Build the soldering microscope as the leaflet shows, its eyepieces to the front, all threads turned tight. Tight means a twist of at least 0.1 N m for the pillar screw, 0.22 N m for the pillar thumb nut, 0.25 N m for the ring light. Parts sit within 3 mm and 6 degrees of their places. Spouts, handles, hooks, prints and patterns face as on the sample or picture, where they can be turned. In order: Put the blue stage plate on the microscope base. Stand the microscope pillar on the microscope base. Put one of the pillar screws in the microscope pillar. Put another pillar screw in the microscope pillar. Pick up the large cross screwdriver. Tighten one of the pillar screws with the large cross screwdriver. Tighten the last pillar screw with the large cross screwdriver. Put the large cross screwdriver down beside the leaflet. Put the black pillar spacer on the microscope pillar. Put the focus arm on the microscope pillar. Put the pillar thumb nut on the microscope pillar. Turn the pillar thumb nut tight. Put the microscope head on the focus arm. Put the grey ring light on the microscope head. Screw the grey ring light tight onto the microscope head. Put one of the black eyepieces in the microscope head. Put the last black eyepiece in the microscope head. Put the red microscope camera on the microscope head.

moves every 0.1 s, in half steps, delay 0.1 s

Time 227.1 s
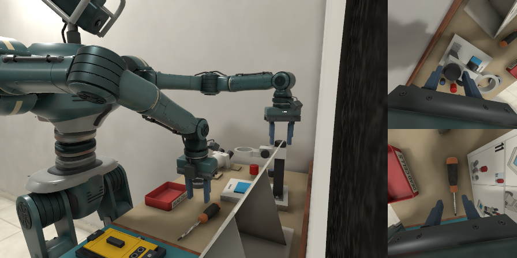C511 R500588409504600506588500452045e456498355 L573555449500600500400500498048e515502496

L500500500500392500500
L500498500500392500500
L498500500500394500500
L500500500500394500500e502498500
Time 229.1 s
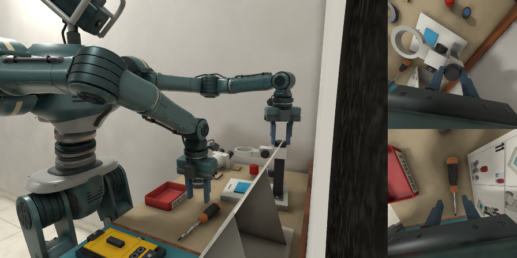C511 R500588409504600506588500452045e456498355 L573555449500600499600500491037e515504496

L500500500500508500490
L500500500500544500490e500490502
L500500500500582500500
L500500500500600500500
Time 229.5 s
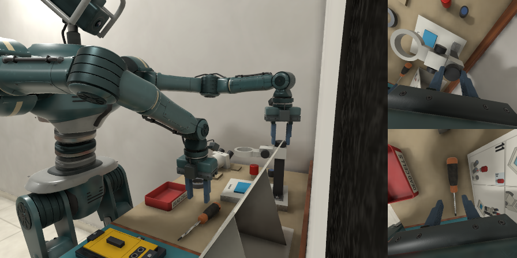C511 R500588409504600506588500452045e456498355 L573555449500600499597500477037e515503496

L500500500500604500500
L500500500500606500500
L500500500500606500500
L498500500500606500500e500494502
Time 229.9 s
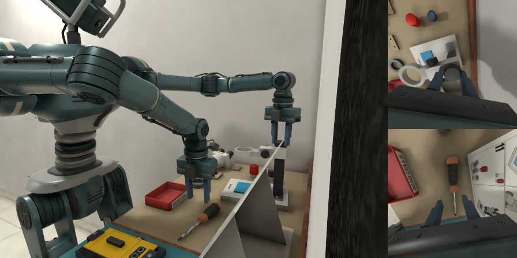C511 R500588409504600506588500452045e456498355 L573555449500600500556500417037e515503496

L498500500500606500500
L498500500500604500500
L498500500500604500500
L498500502500606500500
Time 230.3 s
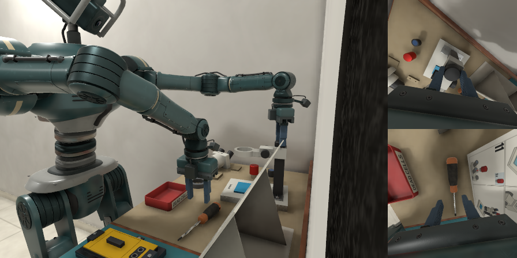C511 R500588409504600506588500452045e456498355 L573555448500600500482500402037e515503496

L498502502498606500500e502494504
L498500502498606502500
L498500502500604502500
L498500502500608502500
